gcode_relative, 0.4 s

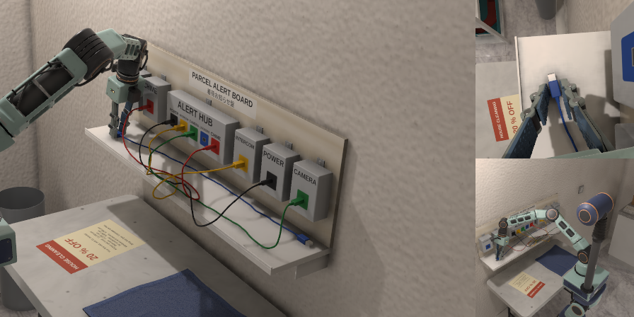R 591 331 25, 0 28 -96, 98 17 5, 22. Base. Camera -378 -1409 835, 58 70 -41, 79 -61 7

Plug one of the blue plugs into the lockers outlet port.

G91 G1 X0.6 Y0.6 Z0.0 A0.0 B0.0 C0.0 S0.8
